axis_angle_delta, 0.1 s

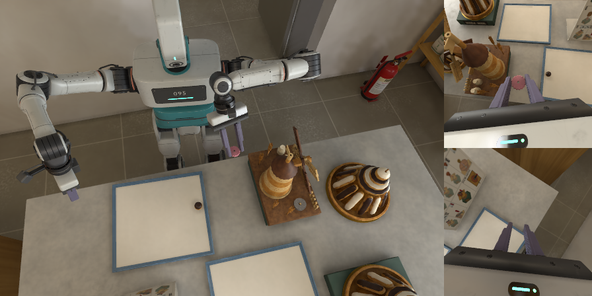R 503 -364 314, 13 -22 -97, -87 -50 0, 32. L 392 186 298, 48 16 -86, 34 -94 1, 38. Base. Camera 833 80 1204, -45 6 -89, 10 99 2

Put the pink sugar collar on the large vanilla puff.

right position: 0.0 0.0 0.0; rotation: -0.70 -0.71 0.07 0.1
left position: 0.8 5.1 4.2; rotation: -0.03 0.75 0.66 2.9; gripper: 3.5
base: 0.0 0.0 0.0
